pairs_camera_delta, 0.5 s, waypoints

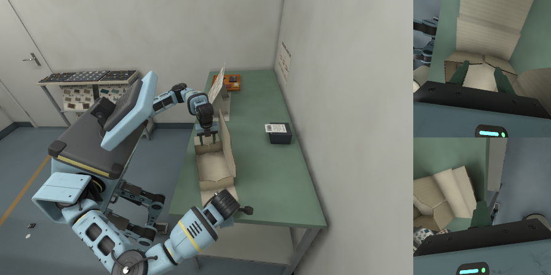R 67 311 786, 4 49 87, 15 86 -49, 0. L 8 28 1082, 8 76 64, 99 -15 6, 57. Base. Camera 802, -8 -76 -64

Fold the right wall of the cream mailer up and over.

R: position x=-3 y=-22 z=+38 rotation rx=+17.7 ry=-2.8 rz=+0.8 grip=+1 | L: position x=+3 y=+7 z=+8 rotation rx=-0.1 ry=-0.1 rz=+0.0 grip=-1 | base forward=+0 left=+0 turn_left=+0.0
